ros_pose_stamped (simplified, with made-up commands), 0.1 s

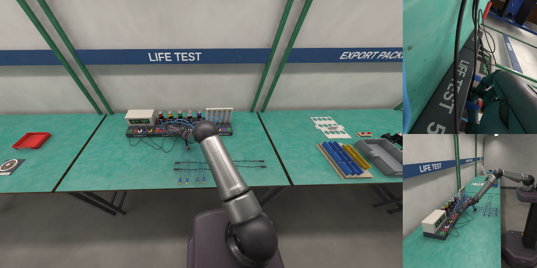R 749 352 58, 93 21 -31, -20 98 6, 0, tips 13 40 104, 18 60 108, 7 46 62, -10 43 56, -22 42 50. Base. Camera 19 153 786, 67 -2 -74, -3 -100 0
pose: {position: {x: 0.7488, y: 0.3520, z: 0.0578}, orientation: {x: -0.064, y: 0.806, z: 0.086, w: 0.583}}
gripper: {position: 0.0000}
thumb: {thumb_x: 0.0126, thumb_y: 0.0402, thumb_z: 0.1041}
index: {index_x: 0.0180, index_y: 0.0604, index_z: 0.1080}
middle: {middle_x: 0.0066, middle_y: 0.0456, middle_z: 0.0625}
ring: {ring_x: -0.0102, ring_y: 0.0433, ring_z: 0.0561}
little: {little_x: -0.0220, little_y: 0.0420, little_z: 0.0505}
base: {forward: 0.0000, left: 0.0000, turn_left: 0.000}

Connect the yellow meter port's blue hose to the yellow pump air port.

pose: {position: {x: 0.7438, y: 0.3530, z: 0.0544}, orientation: {x: -0.067, y: 0.809, z: 0.078, w: 0.579}}
thumb: {thumb_x: 0.0214, thumb_y: 0.0628, thumb_z: 0.0864}
index: {index_x: 0.0243, index_y: 0.0323, index_z: 0.0886}
ring: {ring_x: -0.0107, ring_y: 0.0432, ring_z: 0.0554}
little: {little_x: -0.0215, little_y: 0.0419, little_z: 0.0505}
base: {forward: 0.0000, left: -0.0001, turn_left: -0.001}
